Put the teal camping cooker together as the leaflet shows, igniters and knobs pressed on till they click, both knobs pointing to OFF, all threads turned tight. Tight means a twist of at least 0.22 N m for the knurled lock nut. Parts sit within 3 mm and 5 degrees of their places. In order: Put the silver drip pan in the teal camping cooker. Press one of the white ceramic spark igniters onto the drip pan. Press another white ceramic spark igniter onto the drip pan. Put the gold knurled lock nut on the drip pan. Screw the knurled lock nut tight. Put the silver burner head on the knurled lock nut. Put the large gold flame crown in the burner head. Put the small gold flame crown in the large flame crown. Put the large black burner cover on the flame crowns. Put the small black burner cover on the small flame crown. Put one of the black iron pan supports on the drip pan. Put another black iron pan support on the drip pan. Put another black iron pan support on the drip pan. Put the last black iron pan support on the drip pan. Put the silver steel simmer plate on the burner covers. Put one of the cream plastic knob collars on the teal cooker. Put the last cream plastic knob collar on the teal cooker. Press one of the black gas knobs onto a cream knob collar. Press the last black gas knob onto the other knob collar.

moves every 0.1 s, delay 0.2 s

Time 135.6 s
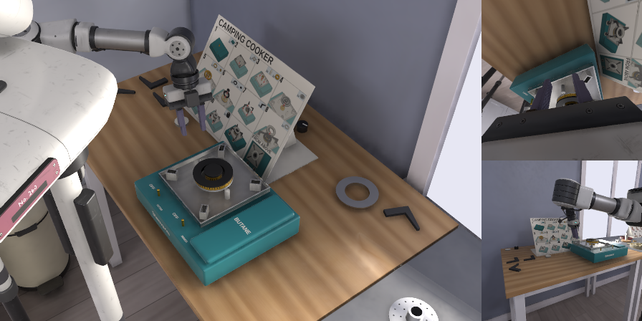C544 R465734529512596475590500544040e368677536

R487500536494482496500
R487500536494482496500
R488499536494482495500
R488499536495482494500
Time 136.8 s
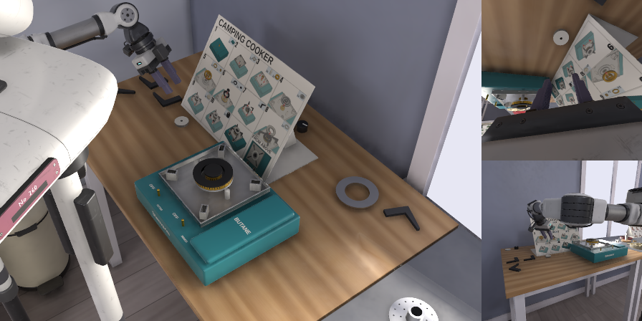C544 R448733575555581481533500595040e349692527

R487499539499482492500
R487499539499482492500
R487499540500482492500
R487499540500482493500e496506496
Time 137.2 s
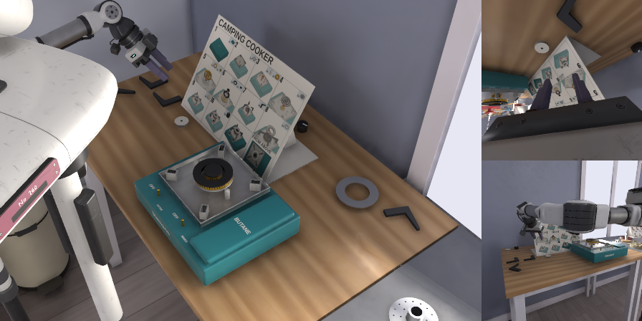C544 R442733591567574495507500600040e347696525

R486499539501482493500e496506496
R486501538501482492500e496507496
R487505537502482492500e497510497
R489509534502482493500
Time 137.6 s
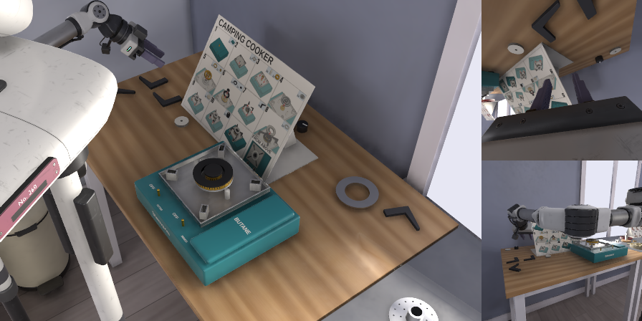C544 R436732607573567513482501598040e346699524

R492513527503483493500
R493518520503485494500
R495525513503486495500
R498531509503486495500
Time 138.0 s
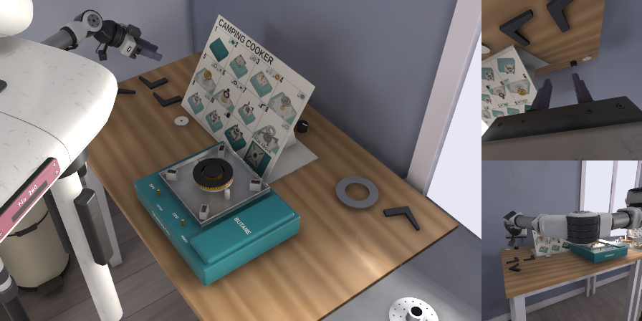C544 R433737618574559531461500592040e345703523

R499537505503487495500
R499539503503488495500
R499535501502491497500
R500527500501495498500
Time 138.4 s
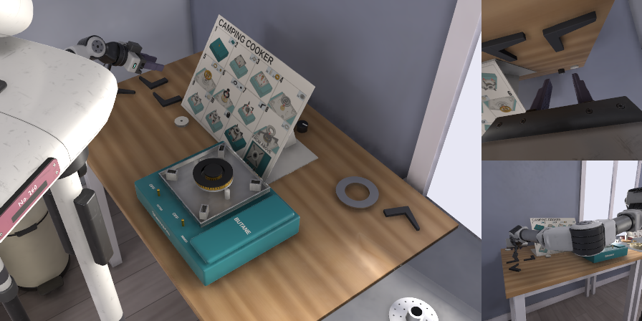C544 R431752622570552549442500582040e342712518

R500515500501498499500
hold
hold
hold
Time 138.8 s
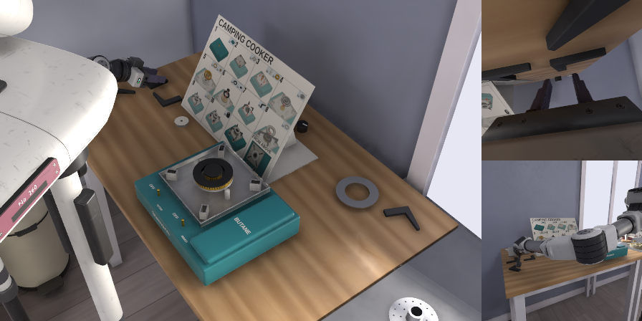C544 R431760622569550553439500579040e342716517

R497508501500499501500
R496515501
R497516500
R499511500
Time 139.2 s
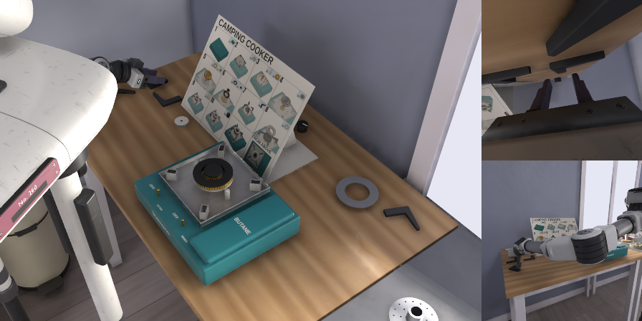C544 R430763623568550554438500579040e342717517

R499506500
hold
hold
hold
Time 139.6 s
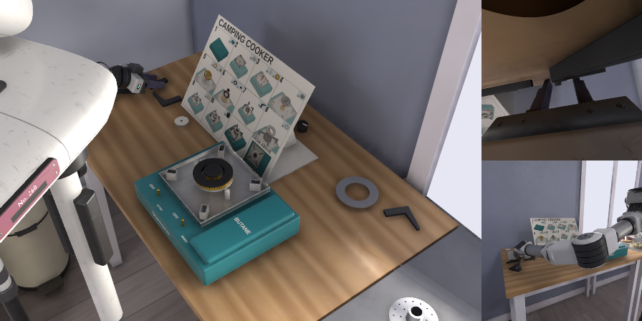C544 R430765622568550554438500578040e343719516

R500502500499500500460
hold
hold
R500502499500500501500
hold
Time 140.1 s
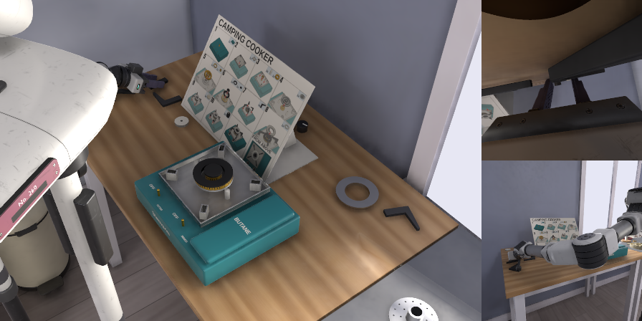C544 R429765623568550554438500578021e343719516

hold
R501502500
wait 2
R501491500
R501480500499500501500
R499467500497500504500
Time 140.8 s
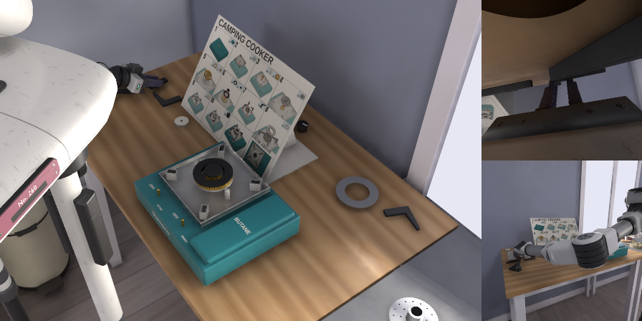C544 R430765622568550554438500578019e342718516

R499462498494500508500
R500458496491499512500
R502457492489499515500
R505459485488498515500
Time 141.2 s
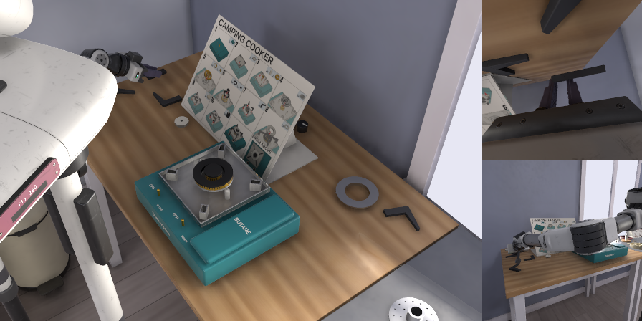C544 R430752622563558551438500578019e342699520

R510464478488497515500
R515473470489495514500
R520480463489494514500
R523489457489493512500e520467503
